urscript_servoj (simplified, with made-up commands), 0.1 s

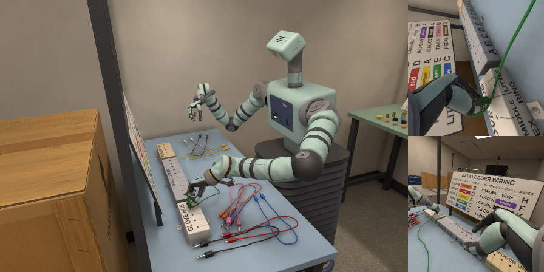R joints 26 32 24 124 113 -114 62, 437 -245 1058, 0 64 -77, 95 25 21, 14, tips 13 21 104, 13 58 105, 5 37 63. L joints 67 60 -74 103 40 -50 27, 596 195 894, 55 34 -76, -54 84 0, 1, tips 11 -29 105, 13 -49 106, 6 -38 53. Torso joints 248. Base. Camera 763 1023 1535, -25 -88 -40, -95 29 -5
right: servoj([0.4469, 0.5643, 0.4199, 2.1592, 1.9768, -1.9982, 1.0776])
right: rq_move(211)
right: set_thumb([0.013, 0.021, 0.104])
right: set_index([0.013, 0.058, 0.105])
right: set_middle([0.005, 0.037, 0.063])
left: servoj([1.1614, 1.0497, -1.2841, 1.7951, 0.7010, -0.8657, 0.4744])
left: rq_move(251)
left: set_thumb([0.011, -0.029, 0.105])
left: set_index([0.013, -0.049, 0.106])
left: set_middle([0.006, -0.038, 0.053])
set_torso([0.248])
set_base([0.000, 0.000, 0.0000])

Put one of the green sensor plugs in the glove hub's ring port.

right: servoj([0.4479, 0.5645, 0.4190, 2.1588, 1.9762, -1.9981, 1.0781])
right: rq_move(210)
right: set_thumb([0.013, 0.021, 0.105])
right: set_middle([0.005, 0.037, 0.062])
left: servoj([1.1556, 1.0469, -1.2859, 1.7910, 0.6957, -0.8627, 0.4744])
left: rq_move(255)
left: set_thumb([0.013, -0.041, 0.101])
left: set_index([0.015, -0.036, 0.101])
set_base([0.000, 0.000, 0.0001])
